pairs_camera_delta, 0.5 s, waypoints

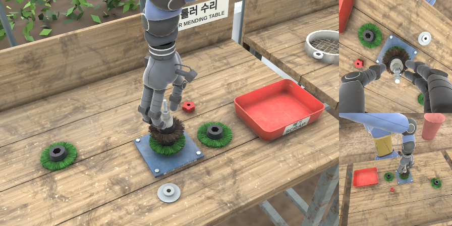R -10 -2 916, 3 74 67, -57 56 -60, 48, tips 0 -36 177, 15 35 178, -15 34 178. Base. Camera 746, -4 -74 -67

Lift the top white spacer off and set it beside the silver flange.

position x=+1 y=+7 z=+6 rotation rx=+0.2 ry=-0.1 rz=+0.1 grip=-2 thumb thumb_x=+0 thumb_y=+4 thumb_z=+0 index index_x=+0 index_y=-4 index_z=+0 middle middle_x=+0 middle_y=-4 middle_z=+0 | base forward=+0 left=+0 turn_left=+0.0
